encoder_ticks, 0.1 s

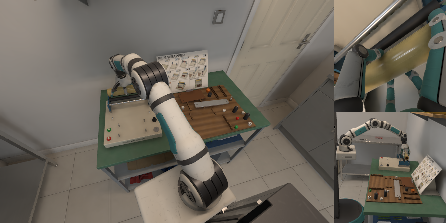R joints -7 51 63 -6 53 24, 800 69 162, 23 -6 -97, 94 -24 24, 55, tips 0 -35 146, 102 -36 136, 20 30 146, -20 30 146, -101 -36 138. Torso joints 697. Base. Camera 13 153 818, 57 -29 -77, -45 -89 0
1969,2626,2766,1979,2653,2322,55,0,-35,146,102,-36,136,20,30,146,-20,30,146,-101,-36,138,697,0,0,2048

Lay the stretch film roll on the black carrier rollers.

1968,2625,2770,1978,2651,2323,41,0,-9,134,98,-32,139,12,6,136,-13,5,135,-95,-31,142,697,0,0,2048
